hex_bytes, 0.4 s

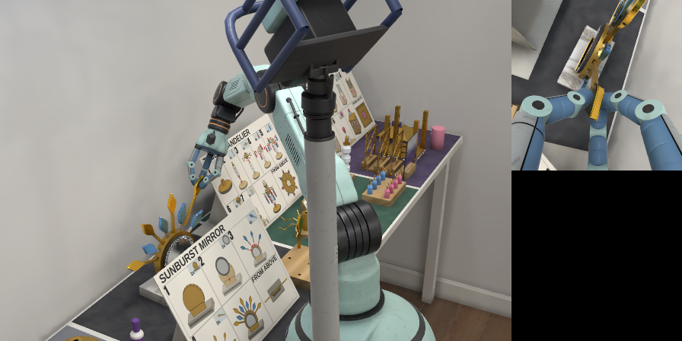R -162 889 1789, -34 81 -49, -82 1 58, 2, tips 0 -12 146, 5 5 144, -6 5 144. Base. Camera 1153, 0 43 90, 100 1 0

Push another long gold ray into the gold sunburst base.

7DD7E28847CC7EF7FDD0F8008087F480D7F38007F380080D800800800
